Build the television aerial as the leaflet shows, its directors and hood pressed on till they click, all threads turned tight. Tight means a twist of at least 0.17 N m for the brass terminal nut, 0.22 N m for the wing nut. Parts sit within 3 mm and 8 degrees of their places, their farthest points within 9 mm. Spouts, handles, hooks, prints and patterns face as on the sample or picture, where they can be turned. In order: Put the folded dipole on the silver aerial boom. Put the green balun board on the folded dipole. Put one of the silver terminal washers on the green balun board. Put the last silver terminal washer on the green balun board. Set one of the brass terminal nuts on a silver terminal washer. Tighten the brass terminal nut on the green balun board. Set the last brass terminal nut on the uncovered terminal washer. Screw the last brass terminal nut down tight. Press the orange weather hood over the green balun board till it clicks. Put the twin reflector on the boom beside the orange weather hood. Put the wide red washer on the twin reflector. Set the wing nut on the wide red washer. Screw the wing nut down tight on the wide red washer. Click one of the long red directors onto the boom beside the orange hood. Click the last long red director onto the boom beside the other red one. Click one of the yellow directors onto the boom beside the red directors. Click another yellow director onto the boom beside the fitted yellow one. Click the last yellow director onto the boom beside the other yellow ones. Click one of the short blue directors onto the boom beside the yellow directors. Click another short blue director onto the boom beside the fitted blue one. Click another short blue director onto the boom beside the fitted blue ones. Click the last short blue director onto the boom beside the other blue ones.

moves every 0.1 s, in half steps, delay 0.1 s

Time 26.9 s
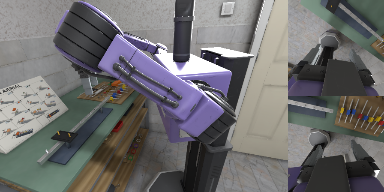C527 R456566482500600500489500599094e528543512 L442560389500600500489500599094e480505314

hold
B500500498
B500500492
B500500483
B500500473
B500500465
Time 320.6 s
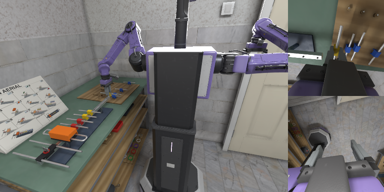C527 R673566476500600500596500473094e674543398 L424616492499600500533500594017e481505520

L434412365498494499500e435488473
L446430342498494499500e415494469
L459448328498494499500e398498459
L476474318498494499500e384506450
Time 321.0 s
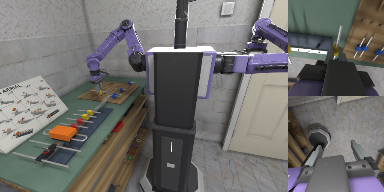C527 R673566476500600500596500473094e674543398 L414602472500600501530499595017e473502515

L492498319498494499500e378516441
L509526333497494501500e381524438
L523544357e394530439
L528550394497496501500
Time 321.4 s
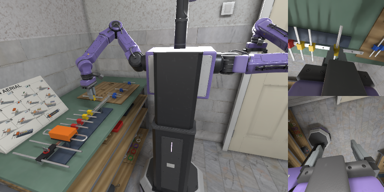C527 R672566476500600500596500473094e674543398 L413602446501600501527499596017e455504507

L528546429
L520532461
hold
hold
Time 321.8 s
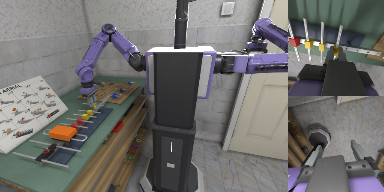C527 R673566476500600500596500473094e674543398 L417608434500600500526500597017e443507500

hold
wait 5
L501502498
L501504498
L499508497
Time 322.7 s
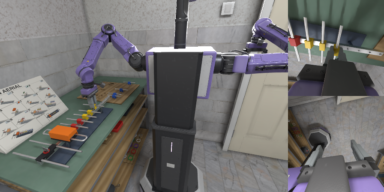C527 R673566476500600500596500473094e674543398 L417609434500600500526500597017e443508499

L498512499
L500514500
L500514500
L500514500
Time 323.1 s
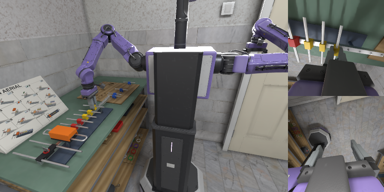C527 R673566476500600500596500473094e674543398 L417610434500600500526500597017e442508499

L500514500
L500514500
L500514500
L500516500
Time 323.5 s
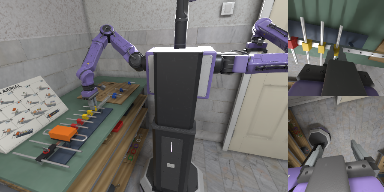C527 R673566476500600500596500473094e674543398 L417613434500600500526500597017e441509498

L500520500
L500524500500500500500
L500528500
L500532500
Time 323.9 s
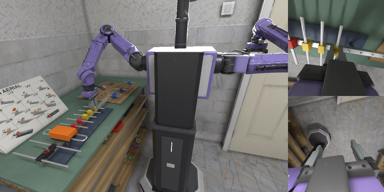C527 R673566476500600500596500473094e674543398 L417613434499600500526500597017e440509498

L496502498
L498502499
hold
hold
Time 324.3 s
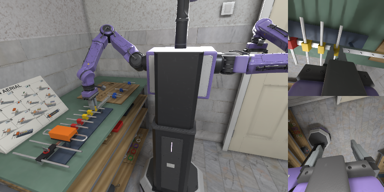C527 R673566476500600500596500473094e674543398 L417613434499600500526500597017e441509498

hold
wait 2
L500498500
L500494500
hold
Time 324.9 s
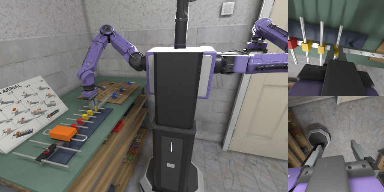C527 R673566476500600500596500473094e674543398 L417613434499600500526500597017e441509498

hold
L500500500500500500500
hold
hold
hold
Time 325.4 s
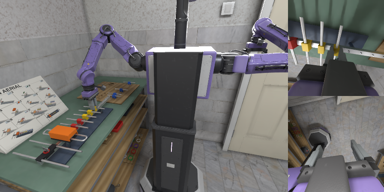C527 R673566476500600500596500473094e674543398 L417613434499600500526500597017e441509498

hold
hold
L500500500500500500513
hold
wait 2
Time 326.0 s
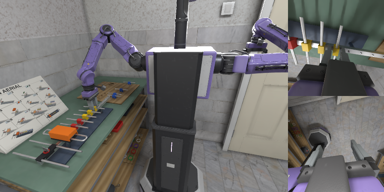C527 R673566476500600500596500473094e674543398 L417613434499600500526500597030e441509498

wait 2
L500480500
L498460504
L489448524
L483450552
L483462597
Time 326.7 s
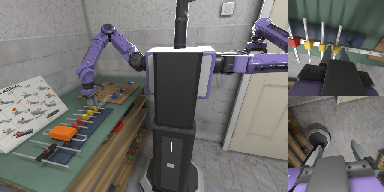C527 R672566476500600500596500473094e674543398 L416608434499600500526500597030e443507499

L488478639e602478566
L502492670501502498500e619482571
L516504685499504497500e626488566
L527514688e627492555
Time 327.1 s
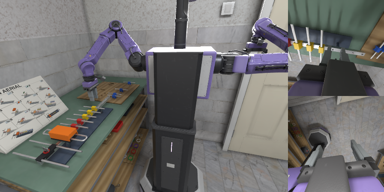C527 R672566476500600500596500473094e674543398 L414604452499600500526500597030e457503508

L536520687501504498500e623496544
L542526684503504499500e616502535
L549530684503506499500e609508527
L554536682e598512520
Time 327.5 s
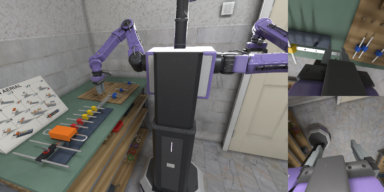C527 R673566476500600500596500473094e674543398 L418606481500600499528501596030e477502517

L561538681503506499500e590518519
L567542677e582522517
L574544672503504499500e574526516
L579546656e567528512
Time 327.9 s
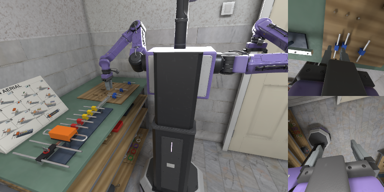C527 R673566476500600500596500473094e674543398 L427612508500600499531501595030e492505520

L580546635501502498500e557528510
L569540601501502498500e547522508
L556530571e533516504
L535518540
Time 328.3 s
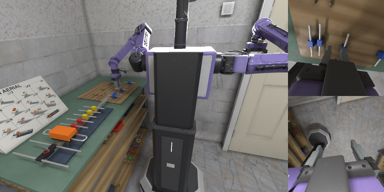C527 R673566476500600500596500473094e674543398 L438619530500600499532501595030e502510522

hold
hold
hold
hold
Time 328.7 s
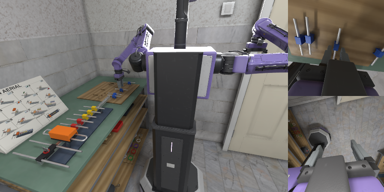C527 R673566476500600500596500473094e674543398 L442621535501600499532500595030e504511522

hold
hold
L500500500
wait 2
L500510500502502501500
L500520500501502503500
L498530499
L500532500
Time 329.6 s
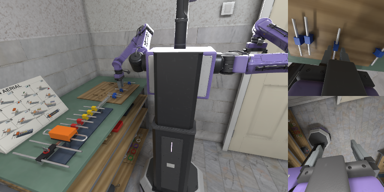C527 R673566476500600500596500473094e674543398 L442622535501600500533500594030e504511523

L500530500
L500526500
L500518500
L500512500
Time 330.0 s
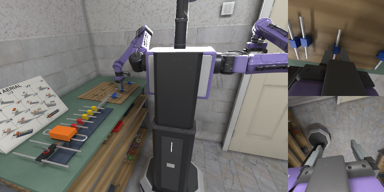C527 R673566476500600500596500473094e674543398 L442627535500600500533500594030e502513524

hold
hold
hold
L500500500502500501470
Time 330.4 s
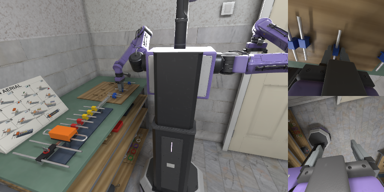C527 R673566476500600500596500473094e674543398 L442628535500600500533500594030e501514525

hold
hold
hold
hold
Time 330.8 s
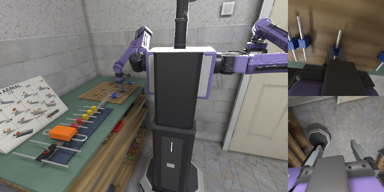C527 R673566476500600500596500473094e674543398 L442628535499600501533500594017e501514525

hold
L496484500e508498497
L487466494
L466444474
L444432444
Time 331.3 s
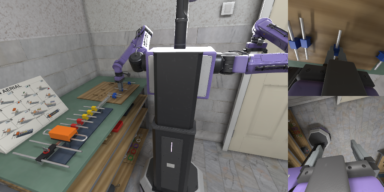C527 R673566476500600500596500473094e674543398 L441626535499600501533500594017e502513524

L426424405498498499500e463458481
L421424373e453458479
L426426348498496499500e449460477
L432432334498496499500e443464476
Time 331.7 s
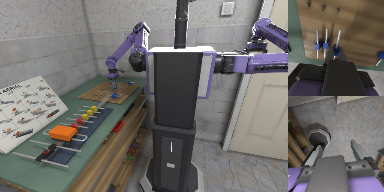C527 R673566476500600500596500473094e674543398 L431614521500600501533500595017e497507521

L441440324498494499500e435468475
L448450319498494499500e425476477
L456460316e414482477
L462470312497494501500e402488474
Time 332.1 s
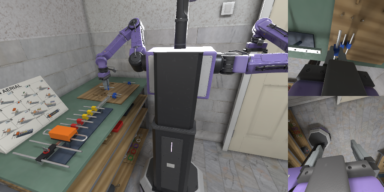C527 R673566476500600500596500473094e674543398 L422605494500600501530499595017e487501517

L472484308e389494468
L481498307497494501500e378502460
L496516318e374510454
L506532340
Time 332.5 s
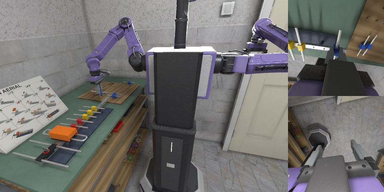C527 R673566476500600500596500473094e674543398 L417602466500600501527499596017e471499512

L514538377496498500500
L514538414
L511526450
hold
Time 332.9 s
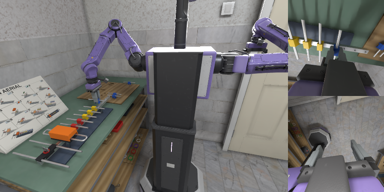C527 R672566476500600500596500473094e674543398 L419608447500600500526500596017e455502505

hold
L502502496
hold
hold
hold
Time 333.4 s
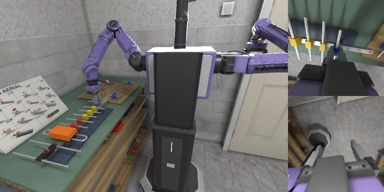C527 R673566476500600500596500473094e674543398 L420609445500600499526501597017e452502503

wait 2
L500502500
L500504500502498501500
L500508500
L500510500
L500512500
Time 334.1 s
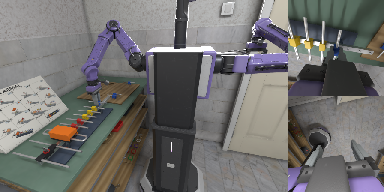C527 R673566476500600500596500473094e674543398 L420609445500600500526500597017e451502503

L499514502
L500516500
L500516500
L500514500
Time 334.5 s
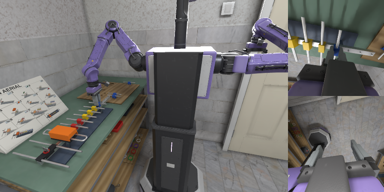C527 R673566476500600500596500473094e674543398 L420612445500600500525500597017e450503502

L500514500
L500516500
L500520500
L500524500501500498500
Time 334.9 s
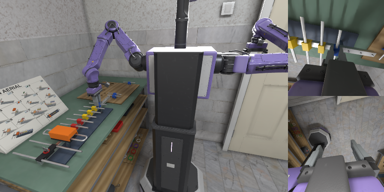C527 R673566476500600500596500473094e674543398 L420613445499600500525500597017e449503501

L500528500
L500532500
L497502501500500500500
L498502499500500500500
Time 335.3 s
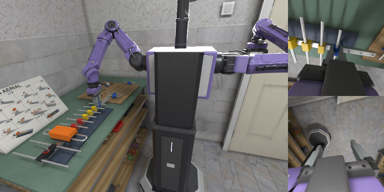C527 R673566476500600500596500473094e674543398 L420613445499600500525500597017e449503501

hold
hold
hold
hold
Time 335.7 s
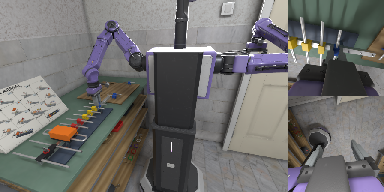C527 R673566476500600500596500473094e674543398 L420613445500600500525500597017e449503501

L500500500
L500496500
L500494500501500498500
hold
hold
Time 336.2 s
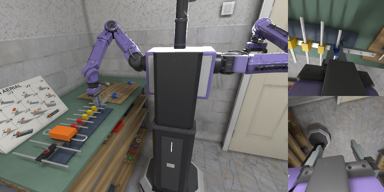C527 R672566476500600500596500473094e674543398 L420613445500600500525500597017e449503501

L500500500500500500500
hold
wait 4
L500500500500500500513
hold
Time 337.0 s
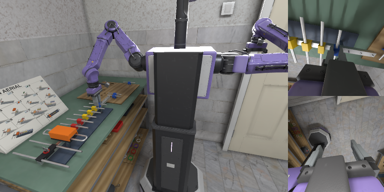C527 R673566476500600500596500473094e674543398 L420613445500600500525500597017e449503501

hold
hold
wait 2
L500478500
L500456500
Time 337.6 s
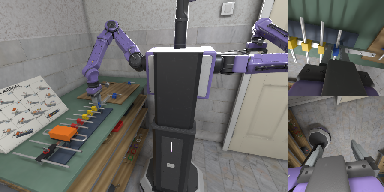C527 R673566476500600500596500473094e674543398 L420613445500600500525500597030e449503501

L500440500
L502442501
L503458499
L500478500501500498500
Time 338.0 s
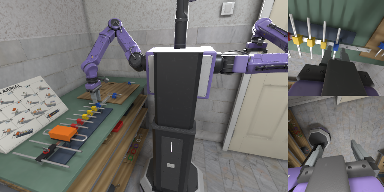C527 R673566476500600500596500473094e674543398 L420604445499600500525500597030e454501503

hold
hold
hold
hold
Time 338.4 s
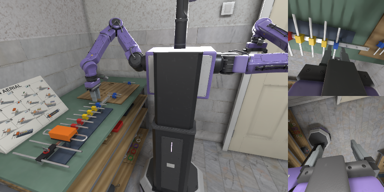C527 R673566476500600500596500473094e674543398 L420603445500600500525500597030e456500504

B501500500
B508500500
B522500499
B539500499
B552500498
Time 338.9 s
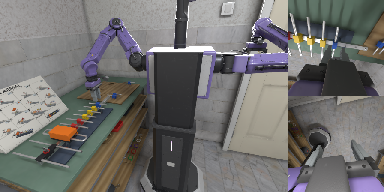C527 R673565478500600501596500472094e675543401 L420603447500600501525499597030e457500507

B559500498
B559500498
B555500498
B545500498
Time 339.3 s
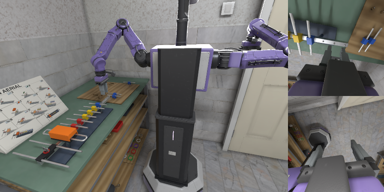C527 R680566501500600500596500472094e681543422 L427603471500600500526500597030e463500529

B531500498
B514500499
hold
hold
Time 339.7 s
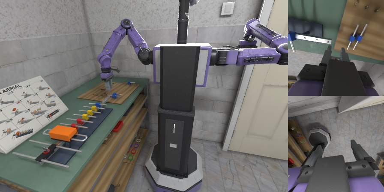C527 R685566514500600500596500472094e685543435 L431603485500600500526500596030e468500543

hold
hold
hold
hold
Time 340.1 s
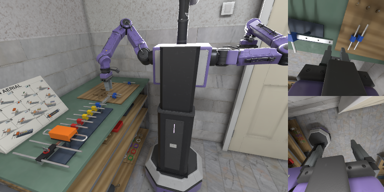C527 R684566512500600500596500472094e685543434 L431603484500600501526499596030e467500542

hold
hold
hold
hold
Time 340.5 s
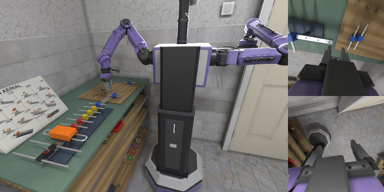C527 R684566512500600500596500472094e685543434 L431603484500600501526499596030e467500542

L499504522
L498508543
L497514584
L501520619
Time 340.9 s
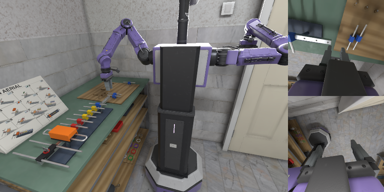C527 R684566512500600500596500472094e685543434 L431603486500600501526499596030e469500543

L505526649e585498545
L511530665e591504545
L517532672e592508544
L524532675e589510536
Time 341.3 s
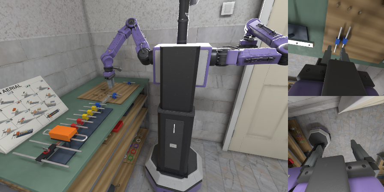C527 R684566512500600500596500472094e685543434 L431607506500600500526500596030e480499549

L530532676e586512532
L537532677500498500500e582516528
L544532675e576520526
L552534672e573524524
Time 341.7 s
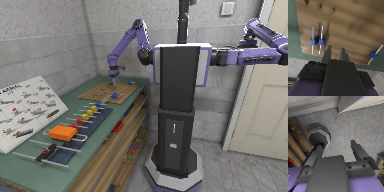C527 R684566512500600500596500472094e685543434 L435612533500600500526500597030e494501555

L562534668e572526521
L572532662e571528519
L578530643e569526513
L579526621e562524508
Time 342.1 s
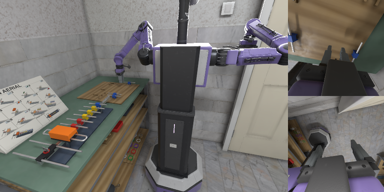C527 R684566512500600500596500472094e685543434 L443617559500600499525501597030e505506559

L571520591
L555514562
L535508535
L519504517
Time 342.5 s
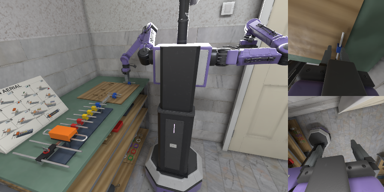C527 R684566512500600500596500472094e685543434 L454620575500600499526501597030e514509560

hold
hold
hold
hold
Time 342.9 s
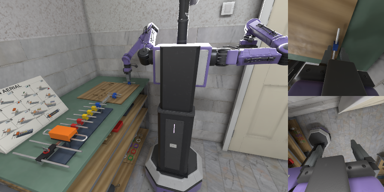C527 R684566512500600500596500472094e685543434 L456621577500600500526500597030e516509560

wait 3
L499510497
L498518495502500501500
L498528495
L497532497
L499532497
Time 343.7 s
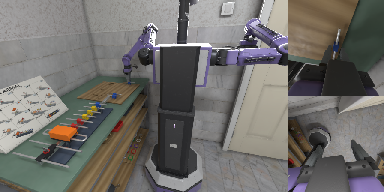C527 R684566512500600500596500472094e685543434 L456623577500600500526500597030e514510561

L500526500
L502518501
L499512502
L500506500
